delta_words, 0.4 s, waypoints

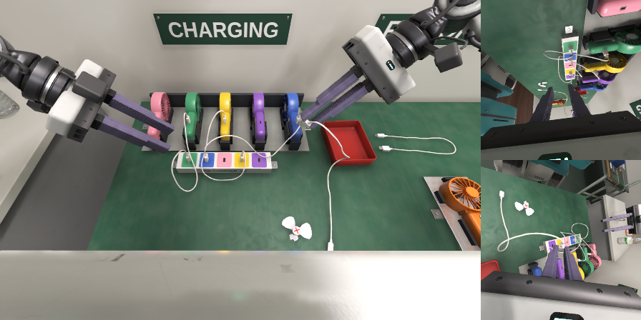R 149 322 305, -66 73 -17, -74 -59 32, 15. L -155 332 261, 71 71 0, 0 0 100, 38. Base. Head 0 58. Camera 529, 0 85 53, 100 0 0

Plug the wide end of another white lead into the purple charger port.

R left 62 down 34 away 4 tipnear 17 cw 25 tipright 3 close 15 L right 0 tipaway 0 B500500500 E501500
